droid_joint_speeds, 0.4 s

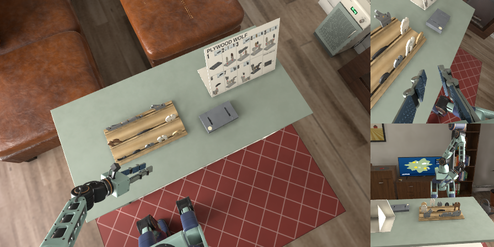R joints -55 28 -38 130 -40 44 92, 397 -65 205, 10 -69 -71, -67 -58 47, 30. Torso joints 366. Base. Camera 270 -198 1153, 24 -11 -96, -43 -90 0

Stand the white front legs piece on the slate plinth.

[0.30, 0.07, -0.08, -0.13, 0.28, -0.20, 0.18, 0.78, 0.000, 0.000, 0.000, 0.000]
